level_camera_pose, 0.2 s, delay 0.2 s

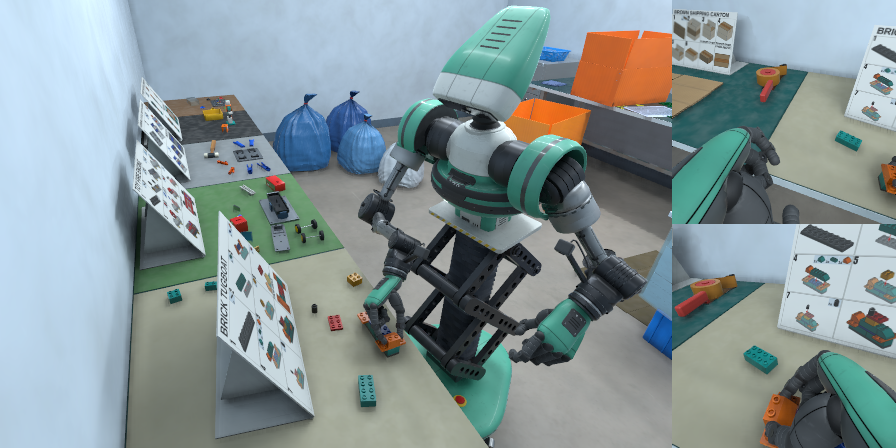R 127 704 674, 25 78 -57, -91 -1 -41, 14, tips 16 26 124, 15 66 125, 7 45 63, -10 43 56, -22 42 51. L 337 599 553, -51 80 31, 53 1 85, 30, tips 16 -16 107, 16 -78 107, 6 -43 74, -10 -40 66, -22 -39 59. Base. Camera 754, 0 51 86, 100 0 0
R532676419525578443409499459014t500500500i500500500m500500500r500500500l500500500 L584650388449580531553501585030t500500500i500500500m500500500r500500500l500500500 B500500500

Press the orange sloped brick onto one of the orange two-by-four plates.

R532676418525578443409499459000t501531488i506468487 Lm500499499
